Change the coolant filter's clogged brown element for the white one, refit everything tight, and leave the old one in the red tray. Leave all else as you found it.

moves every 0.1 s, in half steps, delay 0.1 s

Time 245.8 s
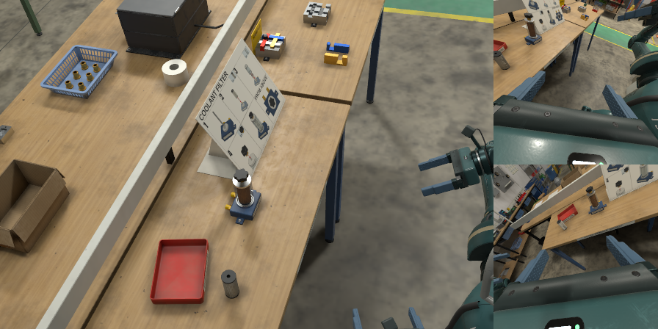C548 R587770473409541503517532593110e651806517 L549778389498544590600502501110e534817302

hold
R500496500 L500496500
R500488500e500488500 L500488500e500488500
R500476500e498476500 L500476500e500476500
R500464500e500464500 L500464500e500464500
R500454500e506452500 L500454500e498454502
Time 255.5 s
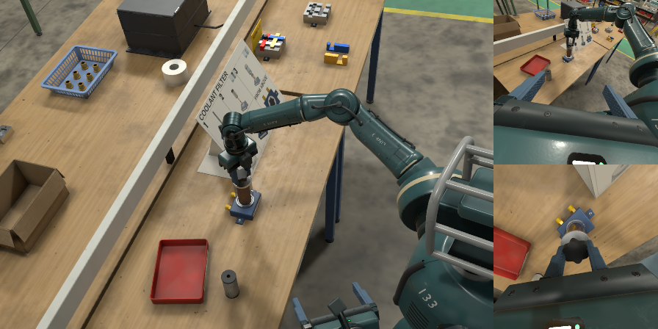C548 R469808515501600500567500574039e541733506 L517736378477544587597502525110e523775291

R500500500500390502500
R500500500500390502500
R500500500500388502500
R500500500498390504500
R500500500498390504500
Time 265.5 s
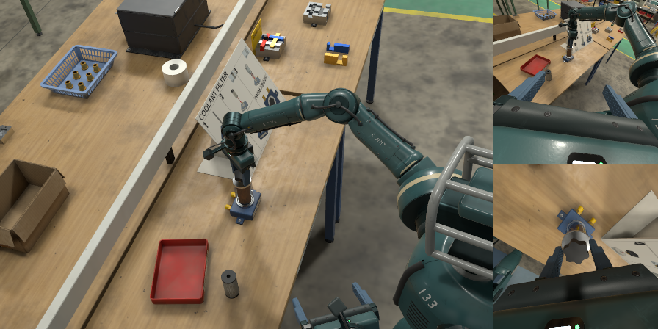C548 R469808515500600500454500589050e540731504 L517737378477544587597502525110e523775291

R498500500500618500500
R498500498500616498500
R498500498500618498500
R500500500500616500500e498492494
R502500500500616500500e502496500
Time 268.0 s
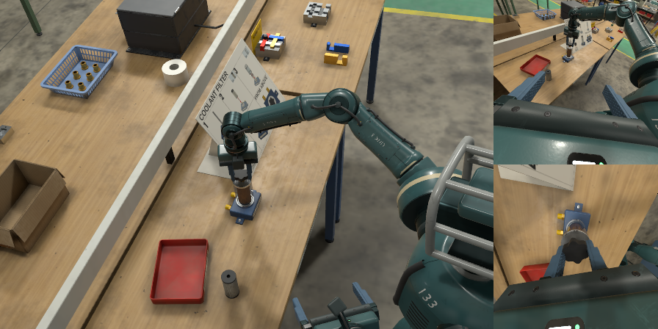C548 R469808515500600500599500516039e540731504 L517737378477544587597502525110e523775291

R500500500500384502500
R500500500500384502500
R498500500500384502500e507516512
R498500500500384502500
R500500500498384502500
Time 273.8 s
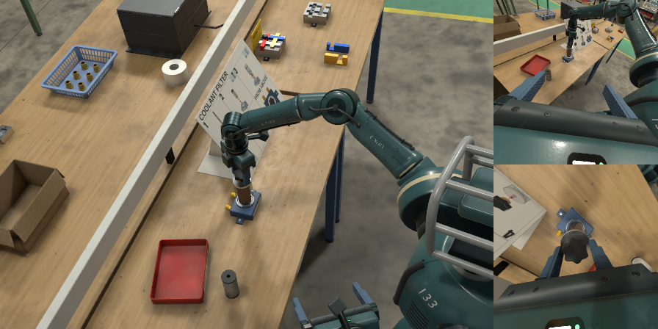C548 R469808515500600500557500418050e538727500 L517737378477544587597502525110e523775291

hold
hold
hold
hold
R500500498
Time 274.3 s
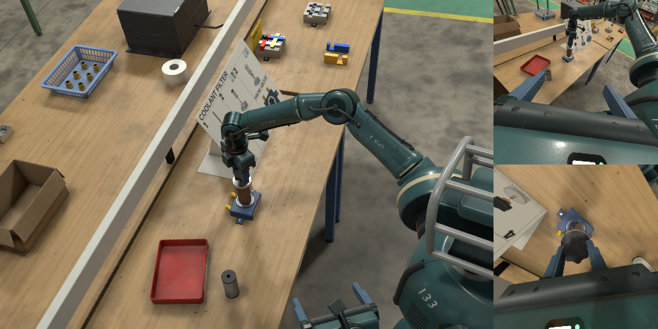C548 R469808515500600500557500418039e538727500 L517737378477544587597502525110e523775291

R500500498500474500500
R500500498500428500500e505512512
R500500498500396500500
R500500500500384500500
R500500500500384502500
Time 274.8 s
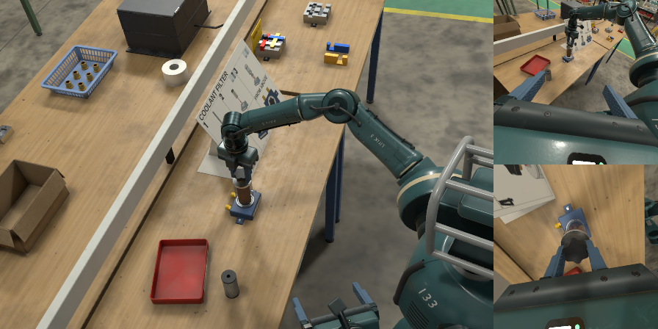C548 R469808515500600500592500462039e539729502 L517736379477544587597502525110e523775291

R500500500500384502500
R500500500500384502500e507516514
R500500500500386502500
R498500500500384502500
R498498500500384502500
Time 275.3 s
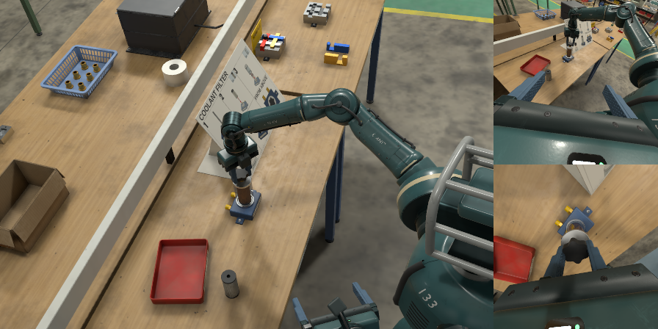C548 R469808515501600500576499564039e540732505 L517737378477544587597502525110e523775291

R498498500500384502500
R498498500498384502500e509516513
R498498500498384504500
R498498500498384504500
R498498500498384502500e502498500
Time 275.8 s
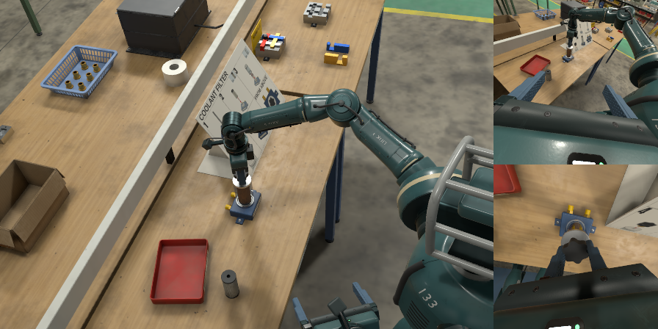C548 R469808515501600501478499598039e541736508 L517736378477544587597502525110e523775291

R498498498498384502500
R498498498498384502500
R498498498496384502500e502500500
R500498498496384502500
R500498498498384502500
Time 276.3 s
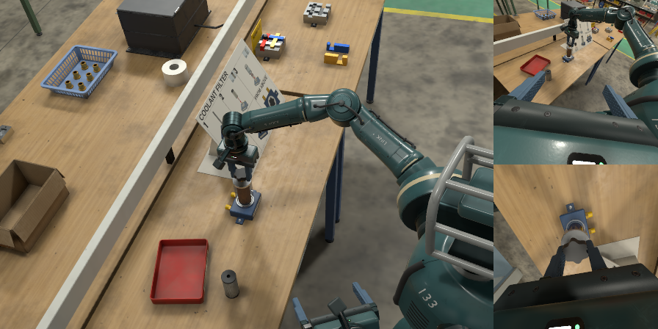C548 R469807515500600501403500526039e541735508 L517737378477544587597502525110e523775291

R500498498498382500500e500500500
R500498498498382500500
R500498498498384500500
R502498498498386500500
R502498498498410500500
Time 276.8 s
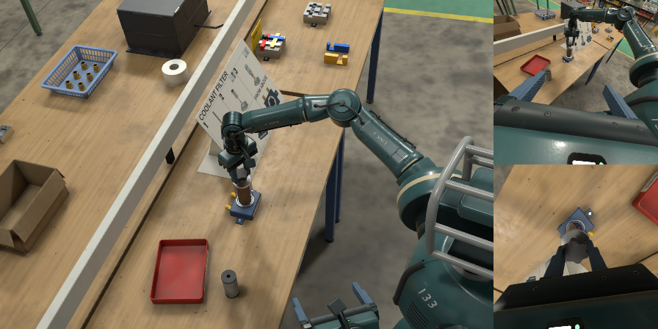C548 R469807515500600501433501426039e542736508 L517737378477544587597502525110e523775291

R502500498498456500500
hold
hold
R502500498498500500511
hold
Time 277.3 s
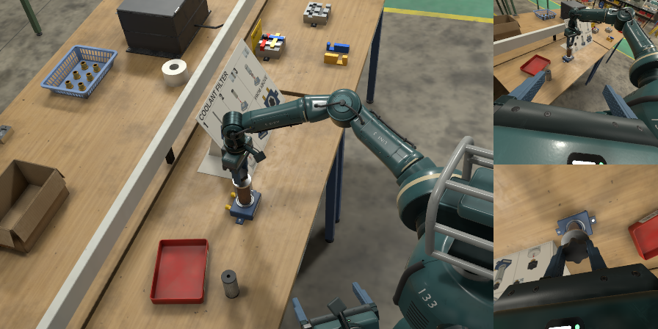C548 R468807515500600501458501409039e542737508 L517737378477544587597502525110e523775291

hold
hold
R500500502500510500500
R500500502500550498500
R500500500498594498500
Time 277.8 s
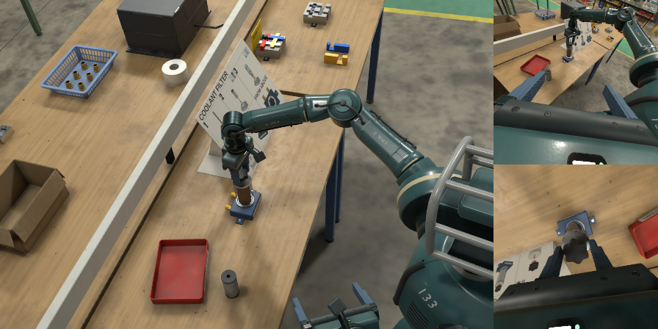C548 R469807515500600500451500413050e542737509 L517737378477544587597502525110e523775291

R500500498500614500500
R500500500500616500500e500494498
R500500500500616500500
R500500500500616498500
R498498498500616498500
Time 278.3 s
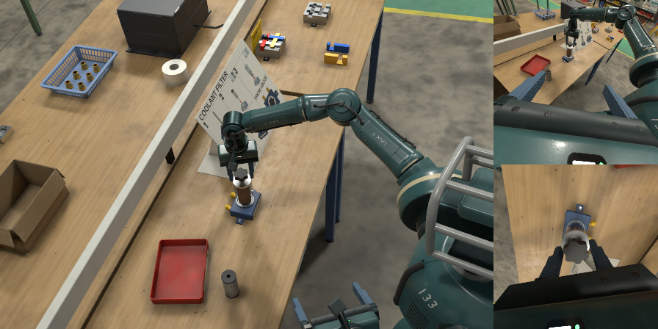C548 R469808515500600500400500500050e541735507 L517737378477544587597502525110e523775291

R498498500500618500500
R500500500500618500500
R500502500498616500500e498492496
R500500498500616500500
R502500500500616498500
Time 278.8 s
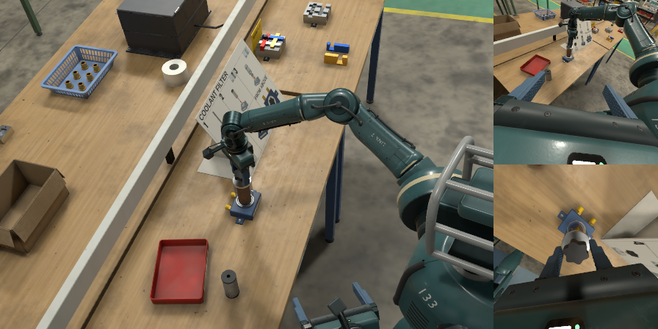C548 R469807515500600500455500589050e540731505 L517736378477544587597502525110e523775291

R500500498500618500500
R498500500500618500500
R500500500500616498500
R498500500500618498500e495492488
R500500500500616500500e498498498
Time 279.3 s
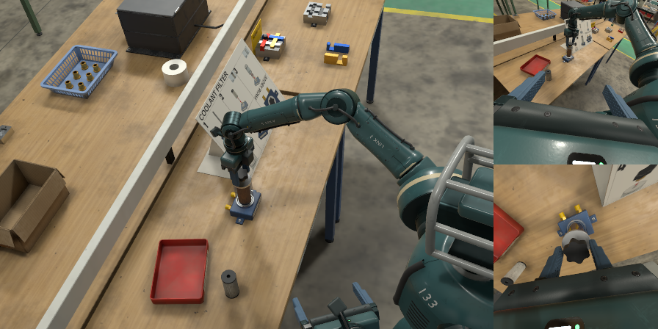C548 R469807515500600500559500581050e538727501 L517737378477544587597502525110e523775291

R500500500500616500500e502500500
R500500500498618500500e502502502
R500500500498616498500e500504502
R500500500500618498500
R500500500500614498500e500500500
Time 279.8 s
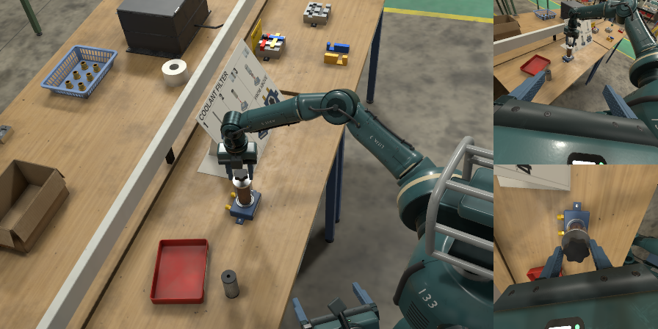C548 R469807515500600500599500484050e538727501 L517736378477544587597502525110e523775291

R500498498500600500500
R502500500500580500500
R500500500500554500500e498496496
R498500500500532500479e502506504
R500500500498516500500
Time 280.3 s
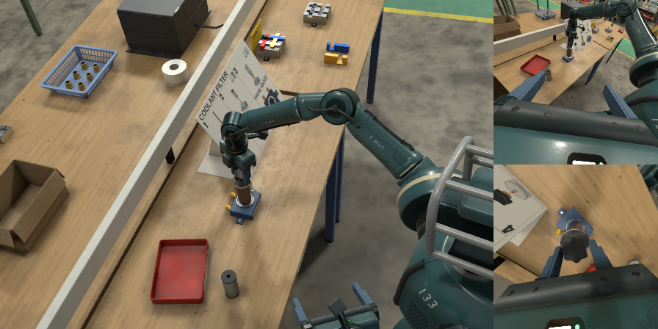C548 R469807515500600500561500421050e538726500 L517737378477544587597502525110e523775291

hold
R500500500
hold
hold
R500500500
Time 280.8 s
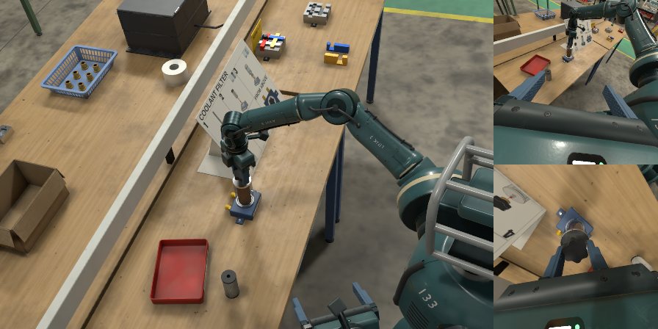C548 R469807515500600500557500418040e538727500 L517737378477544587597502525110e523775291

hold
R500500500500492500500
R500500500502452500500
R502500500502408500500
R502498500502388500500
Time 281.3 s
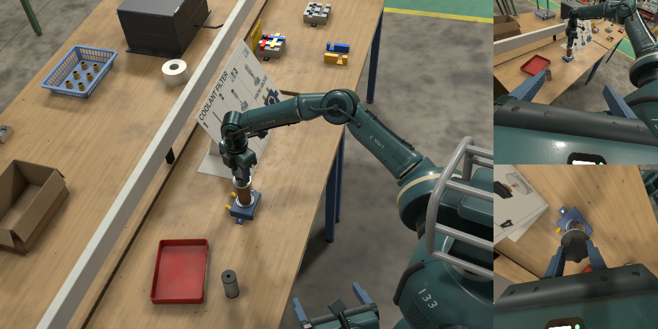C548 R469807515500600500569500428039e538728501 L517737378477544587597502525110e523775291

R500498500502384502500
R500498502502384502500e509514517
R500498502502384502500
R498498502502384502500
R498498502500384504500
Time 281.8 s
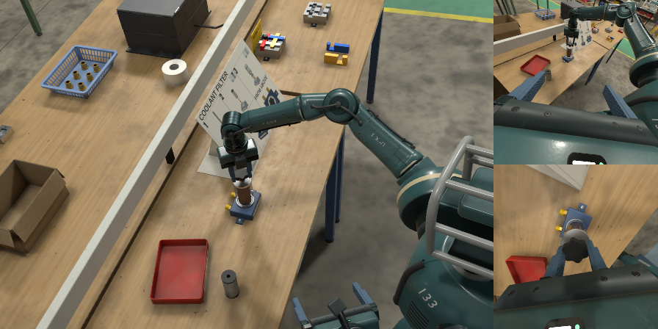C548 R469807514501600500593499537039e540731504 L517736378477544587597502525110e523775291

R498498502500386504500
R498498502500384504500
R496498502498384504500e509516513
R496496500498384504500
R496496500498384504500
